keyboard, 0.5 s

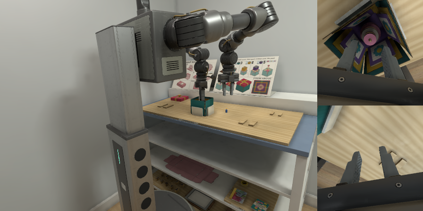R 407 250 1054, 0 100 0, 100 0 7, 34. L 274 293 1162, 0 100 0, 1 0 -100, 44. Base. Camera 416, -2 27 96, 100 8 0

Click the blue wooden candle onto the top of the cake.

R> d20 f56 w58 L> a18 r22 w70 q3 l1
